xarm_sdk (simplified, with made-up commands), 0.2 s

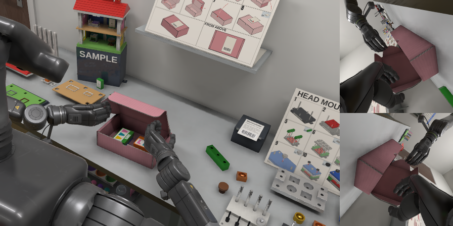R 536 -131 135, 100 0 -9, 0 100 -1, 35, tips 15 22 124, 21 72 125, 4 72 125, -13 72 122, -28 75 109. L 544 123 135, 99 -5 -9, 5 100 0, 35, tips 15 -21 124, 21 -72 125, 4 -72 125, -12 -72 122, -27 -74 109. Base. Camera -232 -383 793, 78 25 -58, 39 -91 13
right.set_servo_cartesian([536.2, -130.6, 135.2, -170.6, 84.8, -170.6])
right.set_gripper_position(310)
right.move_thumb(15.0, 21.9, 124.2)
right.move_index(21.0, 71.9, 125.0)
right.move_middle(4.4, 72.1, 125.0)
right.move_ring(-12.6, 72.5, 121.6)
right.move_little(-27.6, 74.5, 109.4)
left.set_servo_cartesian([543.8, 122.9, 134.5, 179.5, 85.0, 176.5])
left.set_gripper_position(313)
left.move_thumb(15.2, -21.5, 124.5)
left.move_index(20.9, -71.9, 125.3)
left.move_middle(4.3, -71.7, 125.3)
left.move_ring(-12.3, -72.4, 121.7)
left.move_little(-27.1, -74.4, 109.2)
base.move(0.0, 0.0, 0.0)

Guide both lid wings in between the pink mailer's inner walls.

right.set_servo_cartesian([555.1, -132.8, 134.5, -169.5, 84.7, -169.3])
right.set_gripper_position(299)
right.move_thumb(15.0, 22.7, 124.2)
right.move_index(21.0, 71.1, 125.0)
right.move_middle(4.4, 71.4, 125.0)
right.move_ring(-12.6, 72.6, 121.6)
right.move_little(-27.0, 73.6, 109.4)
left.set_servo_cartesian([563.6, 123.5, 134.0, 178.0, 84.9, 174.9])
left.set_gripper_position(302)
left.move_thumb(15.2, -22.3, 124.5)
left.move_index(20.9, -71.3, 125.3)
left.move_middle(4.3, -71.6, 125.3)
left.move_ring(-12.2, -72.1, 121.6)
left.move_little(-27.1, -73.4, 109.3)
base.move(-0.2, 0.0, 0.0)
